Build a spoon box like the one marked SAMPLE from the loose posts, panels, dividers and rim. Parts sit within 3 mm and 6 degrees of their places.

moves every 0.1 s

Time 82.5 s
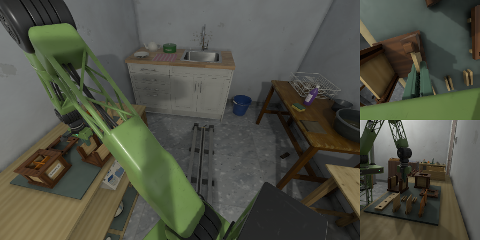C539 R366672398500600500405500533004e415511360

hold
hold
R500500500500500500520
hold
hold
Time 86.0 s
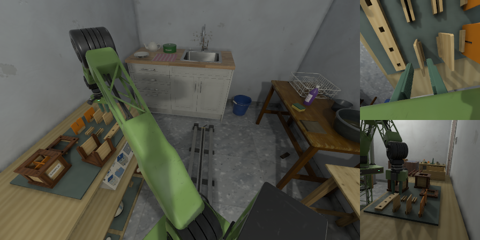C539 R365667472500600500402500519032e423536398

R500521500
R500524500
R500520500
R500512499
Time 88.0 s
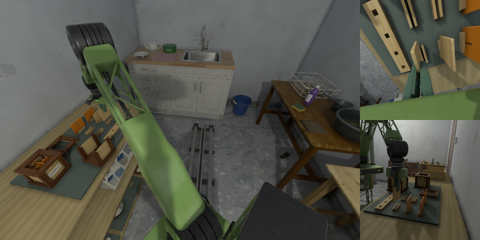C539 R366661467501600500404501527004e424532396

R506467461498524495500
R506474456497527494500
R507477454496528494500
R507481452495529495500
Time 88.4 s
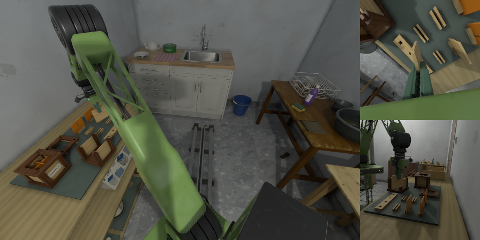C539 R369650447508600494423510563004e425519383

R507483451495529496500
R506484451495529496500
R506486450494529496500
R506487450494529497500
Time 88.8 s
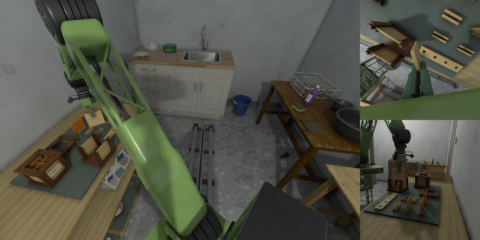C539 R371644426508598484458518589004e428510373

R505487450494529498500
R504488449493529499500
R504490449493529499500
R504492450493529500500
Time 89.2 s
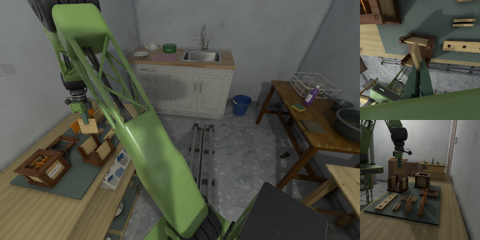C539 R373639406501597474495526596004e433500363

R503494450493528501500
R503501452495523501500
R503509457496517501500
R502516474497510500500
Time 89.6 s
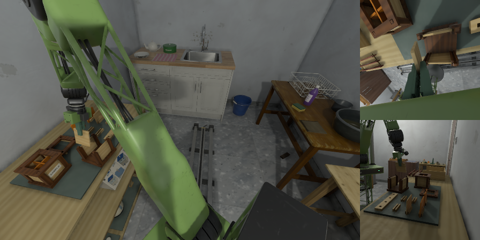C539 R375640384489594468529533590004e438493354

R501518491
R499514499499501500500
R500506500
hold
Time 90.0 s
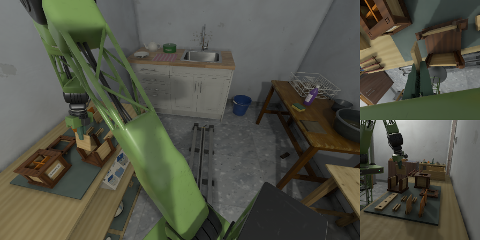C539 R375645383489594467531534589004e435495355

hold
R499504500501500500500
R499508500
R500509501
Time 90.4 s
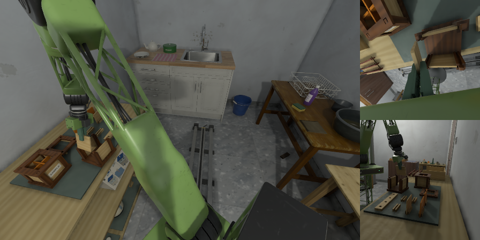C539 R374647383489594468531534589004e435496356

R501507501
R501505501
R500505503
R501504504
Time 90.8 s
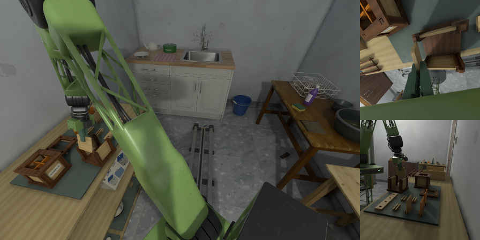C539 R375650384489594468531534589004e433498357

R501504503501500500500
R500502499506500498500
R499501496512500496500
R498501494515500495500
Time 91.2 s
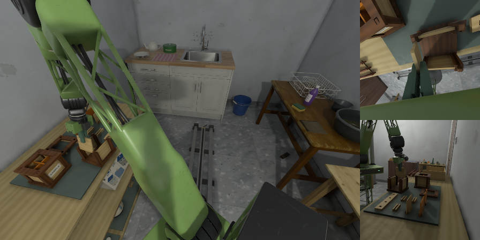C539 R375651384492597477532525592004e432496354

R498502495515500495500
R498504494514500495500
R498505494513500495500
R498504497508500497500
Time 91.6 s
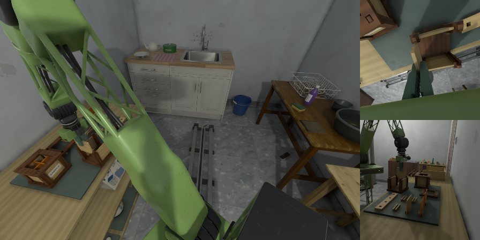C539 R374652381499600498533502594004e429494345

hold
hold
hold
hold
hold
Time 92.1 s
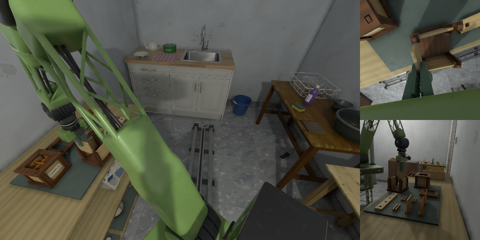C539 R374653381500600500533500594004e428494344

R500507500
R500515500
R500525500
R500531500
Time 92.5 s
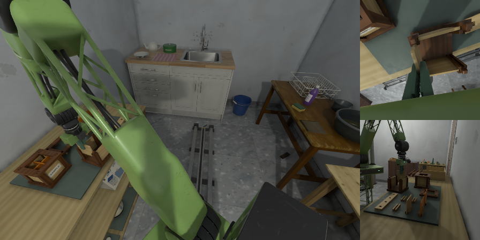C539 R374661381500600500533500594004e424498347

R500532500
R500527500
R500518500
R500511500
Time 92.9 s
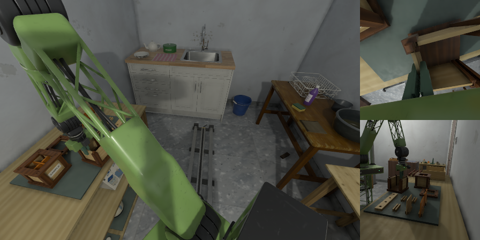C539 R374671381500600500533500594004e418505351

hold
R500501500
hold
hold
R500500500501500500520
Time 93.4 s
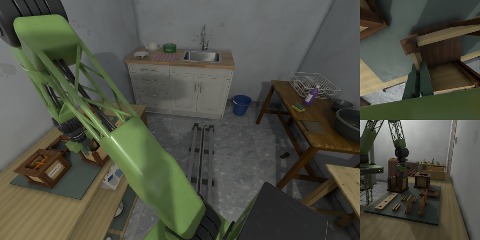C539 R374672381500600500533500594004e417505352

hold
hold
hold
hold
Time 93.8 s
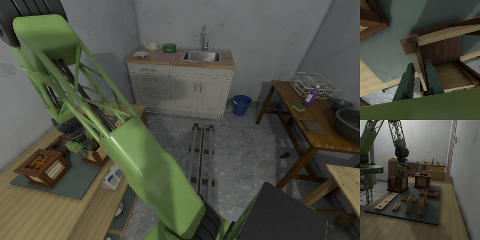C539 R374672381500600501533499594026e417505352

hold
R500496500
R500488500
R500475500
R500462502
